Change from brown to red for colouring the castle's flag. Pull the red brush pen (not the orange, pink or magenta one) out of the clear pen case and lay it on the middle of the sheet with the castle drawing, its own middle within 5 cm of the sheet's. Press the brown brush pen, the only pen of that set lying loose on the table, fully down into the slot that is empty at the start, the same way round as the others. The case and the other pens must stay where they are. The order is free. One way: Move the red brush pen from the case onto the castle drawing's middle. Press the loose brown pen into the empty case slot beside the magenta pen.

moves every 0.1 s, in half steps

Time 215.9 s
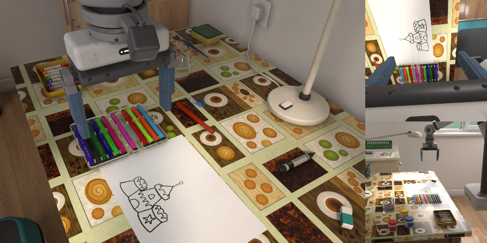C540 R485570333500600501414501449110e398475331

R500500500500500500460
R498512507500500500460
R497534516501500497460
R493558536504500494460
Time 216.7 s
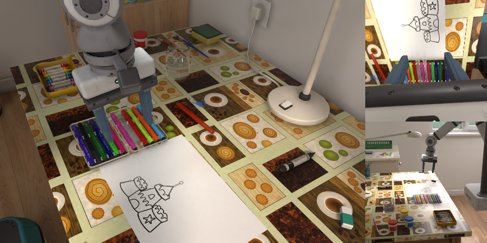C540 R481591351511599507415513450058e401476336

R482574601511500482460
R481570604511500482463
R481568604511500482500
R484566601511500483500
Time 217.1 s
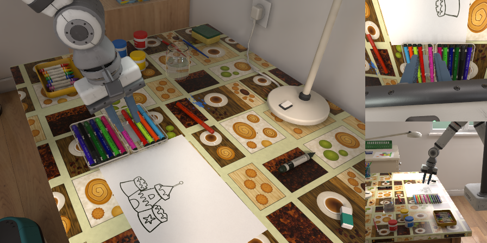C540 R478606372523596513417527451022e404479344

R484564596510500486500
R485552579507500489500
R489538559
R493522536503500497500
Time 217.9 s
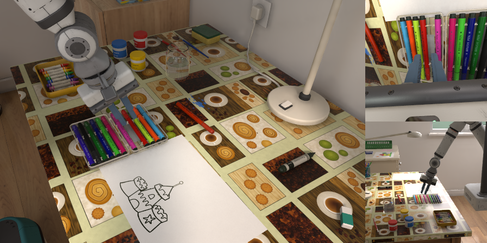C540 R475617388530594517419534453016e409484355

R508520506
R512538511501500497500
R512542511
R511534509
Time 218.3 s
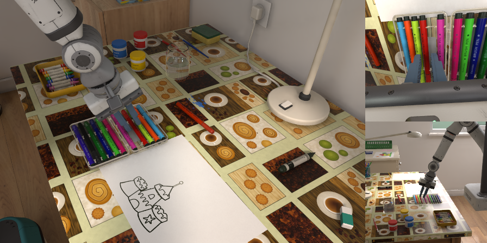C540 R477624390531594518419535453016e413489358

R508524506
R505518502
hold
hold
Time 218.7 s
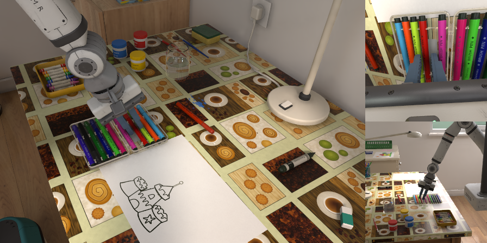C540 R478626390531593518419536453016e416491359

hold
R500504500500500500484
hold
hold
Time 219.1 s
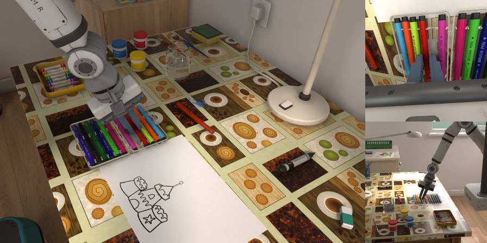C540 R478626390531593518419536453010e416491359

hold
hold
R500500500
R500494500
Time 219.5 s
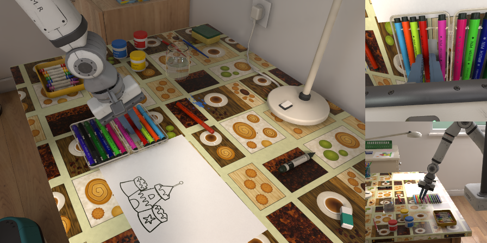C540 R478626390531593518419536453010e416491359

R500486500
R499478498
R499472498
R500468500
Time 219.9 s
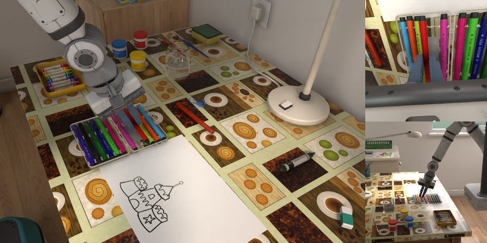C540 R478622390531593518419536453010e414489358

R500474500
hold
hold
hold
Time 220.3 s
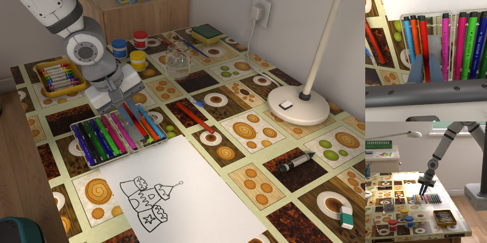C540 R478619390531593518419536453010e412487357

R509494482
R521488461
R534486438499498503500
R542488420498498505500
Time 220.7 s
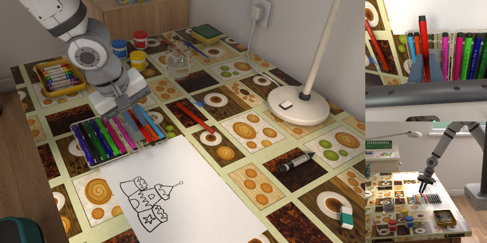C540 R483617381530594518419534452010e413486353

R550492405496496506500
R552496398494496508500
R553498397494496508500
R555502396494496506500
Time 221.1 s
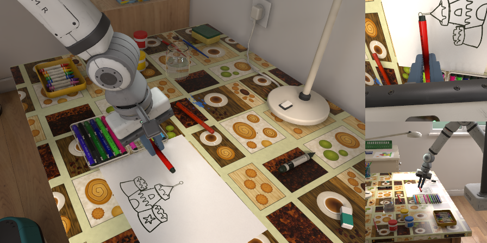C540 R494616361524596516419528449010e418488342

R552512400496496506500
R547522410496496506500
R533536436
R519544462
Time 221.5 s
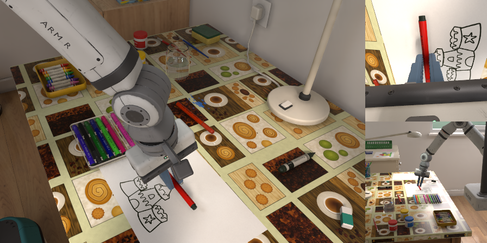C540 R502622344520597514419525446010e426495334

R509538484498500501500
R504524494500500500510
R501512497500500500508
hold
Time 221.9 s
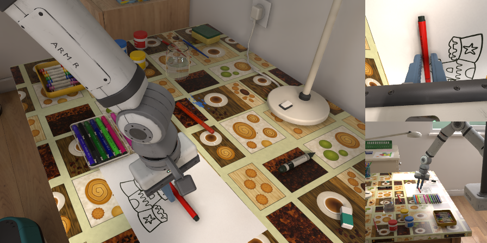C540 R503626343520597514419524446016e430498333

hold
hold
hold
R498486501
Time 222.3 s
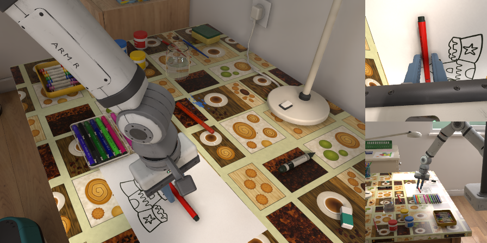C540 R503627343520597514419524446018e430498333

R499472503
R500454517
R503446539501498497500
R508460578502496495500
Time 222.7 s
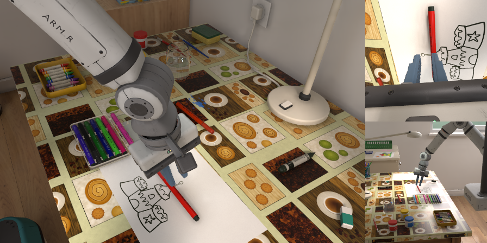C540 R503619346521597514420525446018e426494334

R510482611504494494500
R514500628506494494500
R518504631508494491500
R517504630507496489500
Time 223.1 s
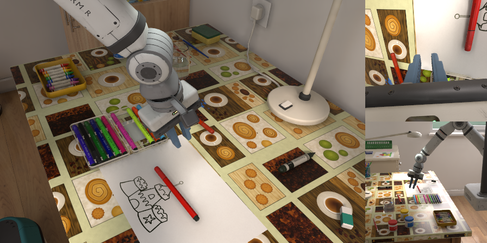C540 R506617374526595519424532444018e425495346

R515504630506496492500
R514506622506494494500
R514506609506496494500
R510506585504498494500
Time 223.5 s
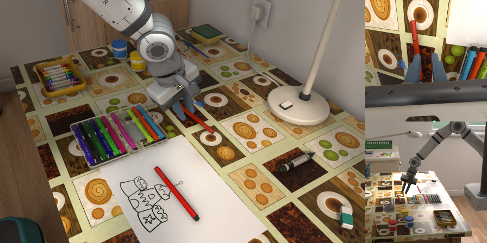C540 R509618398529593523427537443018e427500357

R507502559
R503502528
R501500510
hold
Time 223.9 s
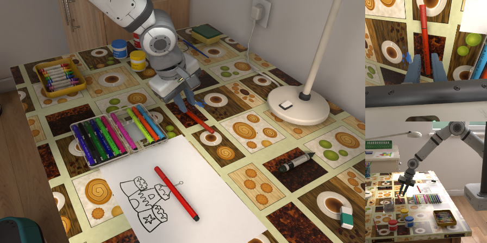C540 R509619404530592524427538443018e427503362

hold
R507516502
R513532506500502500500
R513538508
R510528505500502500500
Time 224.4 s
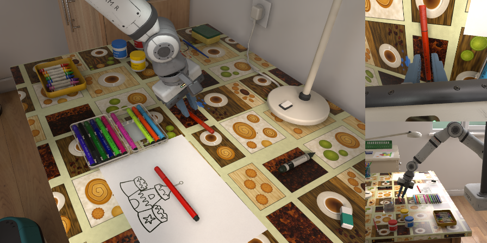C540 R511624405530592523427538443018e430506363

R505520502
R505514502
hold
R500504500
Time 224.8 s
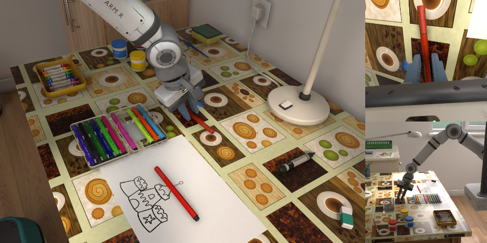C540 R512626405530592523427538444018e431509364

hold
hold
R500504500500500500482
hold
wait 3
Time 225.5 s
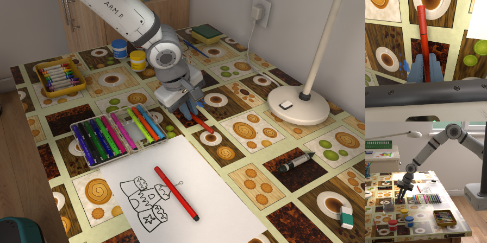C540 R512627405530592523427538444010e431509364

hold
R500492500500498500500
R498474501500492500500
R492460496497474503500
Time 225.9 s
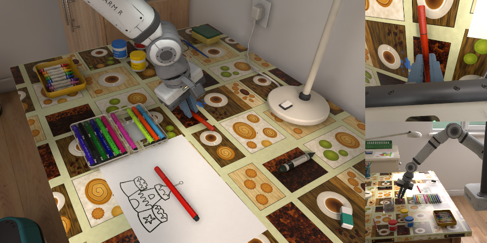C540 R512624405529592524429538441010e430508363

R477458489491448510500
R467468484484426514500
R462482481479416513500
R462492481476412510500
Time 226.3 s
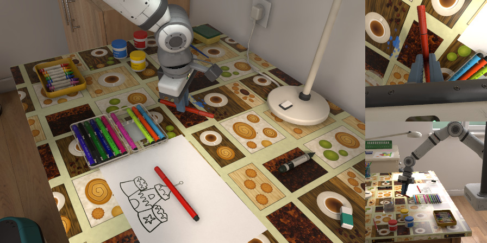C540 R505618402509597523467525409010e430505360

R462498481475408507500
R463500483478408503500
R465500484481408500500
R465500484487406498500
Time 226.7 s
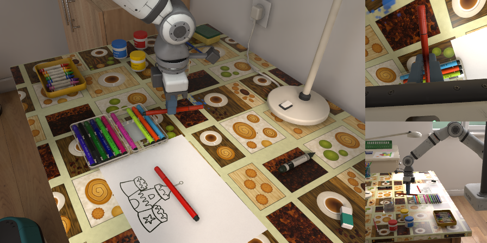C540 R498618399497600510530510405010e429506362

R463498485493406498500
R464498483501406502500
R464500483504406507500
R464502483506406513500
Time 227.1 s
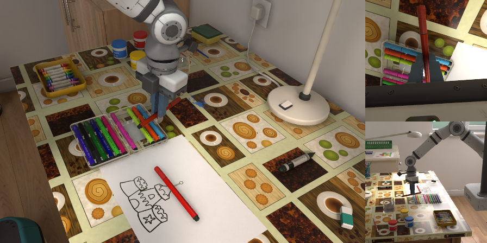C540 R491618396492599506578510438010e427503362

R465500484508408516500
R464500483507408521500
R462502481504408524500
R458504483500412525500
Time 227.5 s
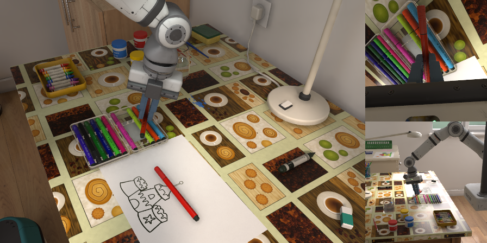C540 R482618392474597498596526506010e429505362

R458504483497420522500
R463508483495432516500
R470510485495450510500
R480508490498470505500
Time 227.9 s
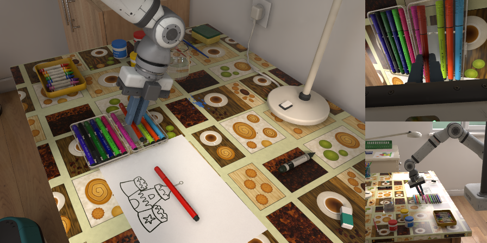C540 R476620389468593484583536542010e428507366

hold
hold
R500500500500500500500
hold
R501508502
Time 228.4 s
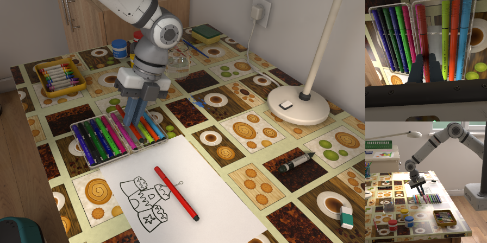C540 R475620388468593482580536547010e428507366

R499520503
R497528503500498500500
R498522501
R500516500
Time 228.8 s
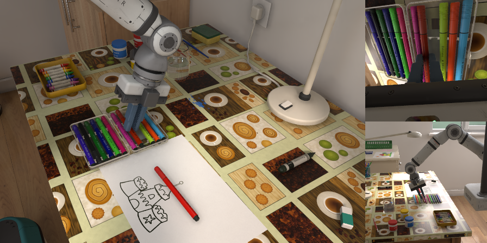C540 R474625389469593481580537548010e429509368

R500512500
R500510500
hold
R500502500
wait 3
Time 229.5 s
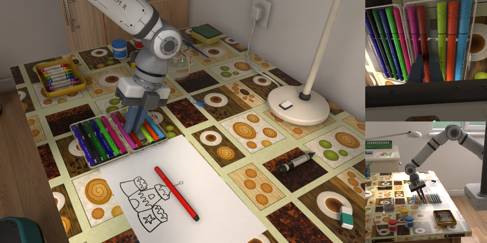C540 R474627389468593482580537548010e430510368

R500500500500500500510
R500500500500500500505
hold
hold
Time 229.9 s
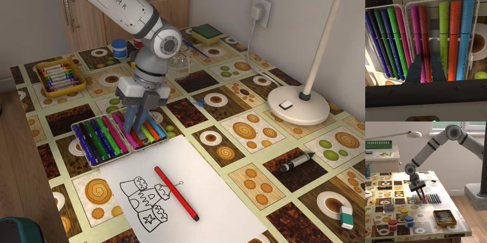C540 R474626389468593482580536548016e430510368

R500500500
R503488501
R506470504499500498530
R508440506
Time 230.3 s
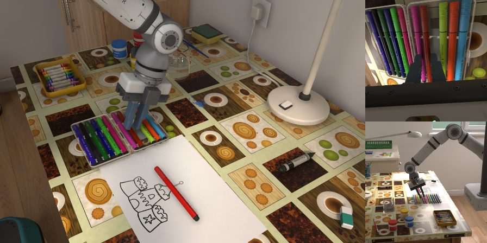C540 R475624389468593482580536548015e429509367

R508420504
R505424502
R503442501
R503468501
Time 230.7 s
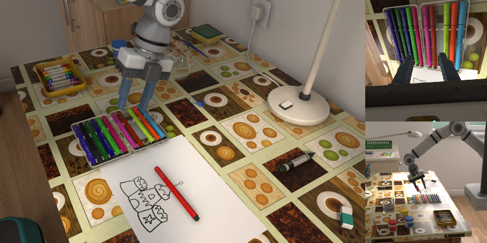C540 R476609390469593482580536548045e425502365

hold
R500498500
hold
hold
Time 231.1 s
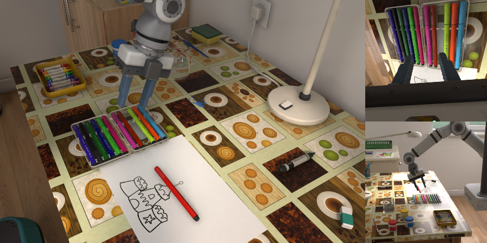C540 R476608390469593482580536548045e424502365

hold
hold
hold
hold
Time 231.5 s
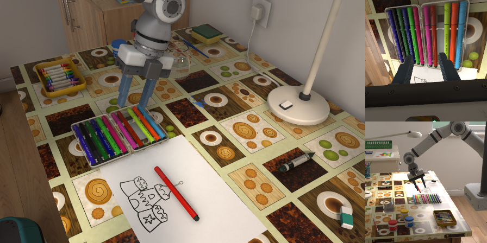C540 R476608390469593482580536548045e425502365

done
